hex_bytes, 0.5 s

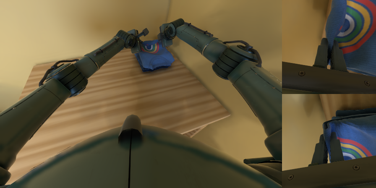R 122 330 700, -20 63 75, 19 77 -60, 7. L 2 330 657, 37 50 78, 21 78 -59, 7. Base. Head -4 52. Camera 1195, 0 79 62, 100 0 0

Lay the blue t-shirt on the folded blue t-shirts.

7FB8298E58D181E800F5B7738258B18B0804885F3C800800800800800
